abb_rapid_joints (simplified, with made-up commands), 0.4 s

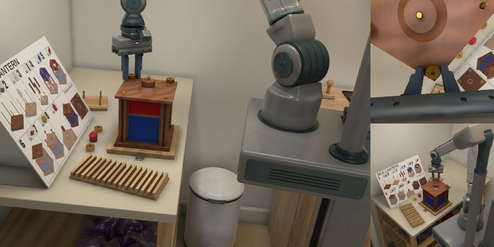R joints 47 38 50 108 -36 51 -117, 532 -84 187, 0 0 -100, 67 74 0, 31. Torso joints 550. Base. Camera 170 1045 619, 14 -89 -44, -98 -20 8
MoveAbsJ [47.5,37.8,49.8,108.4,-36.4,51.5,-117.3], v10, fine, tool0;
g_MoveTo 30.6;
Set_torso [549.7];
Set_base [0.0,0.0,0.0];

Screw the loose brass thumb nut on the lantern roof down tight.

MoveAbsJ [38.5,32.8,36.7,108.3,-26.0,47.7,-73.9], v150, fine, tool0;
g_MoveTo 0.0;
Set_base [0.1,0.0,0.0];
